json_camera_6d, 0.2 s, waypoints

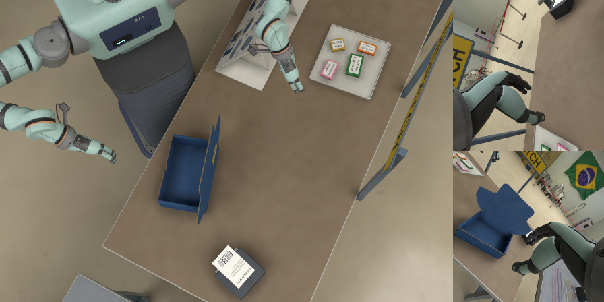R -350 9 1392, 19 34 92, 91 29 -30, 50, tips 13 8 104, 17 70 105, 4 71 105. L 204 -216 1503, 28 17 95, -42 -87 27, 53, tips 12 -7 104, 18 -72 105, 3 -72 105. Base. Camera 2422, -6 -30 -95
{"right": {"position": [-0.350, 0.009, 1.392], "rotation": [0.371, -0.893, 0.256, 0.909, 0.293, -0.297], "gripper": 0.050, "thumb": [0.013, 0.008, 0.104], "index": [0.017, 0.070, 0.105], "middle": [0.004, 0.071, 0.105]}, "left": {"position": [0.204, -0.216, 1.503], "rotation": [-0.866, 0.469, 0.171, -0.416, -0.867, 0.273], "gripper": 0.053, "thumb": [0.012, -0.007, 0.104], "index": [0.018, -0.072, 0.105], "middle": [0.003, -0.072, 0.105]}, "base": [0.000, 0.000, 0.000]}

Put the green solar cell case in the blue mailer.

{"right": {"position": [-0.352, 0.009, 1.392], "rotation": [0.370, -0.892, 0.258, 0.910, 0.292, -0.296], "gripper": 0.050, "thumb": [0.013, 0.008, 0.104], "index": [0.017, 0.070, 0.105], "middle": [0.004, 0.070, 0.105]}, "left": {"position": [0.225, -0.233, 1.515], "rotation": [-0.799, 0.590, 0.118, -0.553, -0.797, 0.242], "gripper": 0.053, "thumb": [0.012, -0.007, 0.104], "index": [0.018, -0.073, 0.105], "middle": [0.003, -0.073, 0.105]}, "base": [0.000, 0.000, 0.000]}
